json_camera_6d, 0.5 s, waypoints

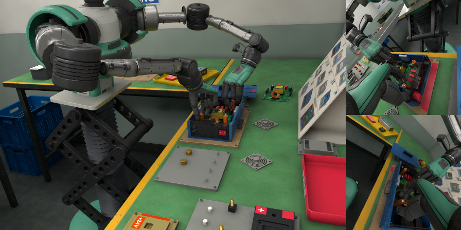R 97 -3 1024, 9 91 40, 58 -37 72, 25, tips 15 27 125, 23 67 125, 7 67 125, -9 40 66, -21 39 59. L 224 -52 1113, 9 91 41, 86 -28 42, 25, tips 15 -27 124, 23 -67 126, 6 -67 126, -10 -40 66, -22 -39 60. Base. Camera 492, -8 -91 -41
{"right": {"position": [0.097, -0.003, 1.024], "rotation": [-0.806, -0.173, 0.565, 0.585, -0.374, 0.720], "gripper": 0.025, "thumb": [0.015, 0.027, 0.125], "index": [0.023, 0.067, 0.125], "middle": [0.007, 0.067, 0.125], "ring": [-0.009, 0.040, 0.066], "little": [-0.021, 0.039, 0.059]}, "left": {"position": [0.224, -0.052, 1.113], "rotation": [-0.498, -0.318, 0.807, 0.863, -0.279, 0.422], "gripper": 0.025, "thumb": [0.015, -0.027, 0.124], "index": [0.023, -0.067, 0.126], "middle": [0.006, -0.067, 0.126], "ring": [-0.010, -0.040, 0.066], "little": [-0.022, -0.039, 0.060]}, "base": [0.000, 0.000, 0.000]}

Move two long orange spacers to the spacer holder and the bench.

{"right": {"position": [0.097, -0.003, 1.025], "rotation": [-0.806, -0.173, 0.566, 0.585, -0.374, 0.720], "gripper": 0.006, "thumb": [0.015, 0.037, 0.125], "index": [0.023, 0.057, 0.126], "middle": [0.007, 0.057, 0.125], "ring": [-0.010, 0.040, 0.066], "little": [-0.021, 0.039, 0.059]}, "left": {"position": [0.224, -0.052, 1.112], "rotation": [-0.498, -0.317, 0.807, 0.862, -0.279, 0.422], "gripper": 0.013, "thumb": [0.015, -0.028, 0.124], "index": [0.023, -0.056, 0.125], "middle": [0.007, -0.056, 0.125], "ring": [-0.010, -0.040, 0.066], "little": [-0.021, -0.039, 0.060]}, "base": [0.000, 0.000, 0.000]}
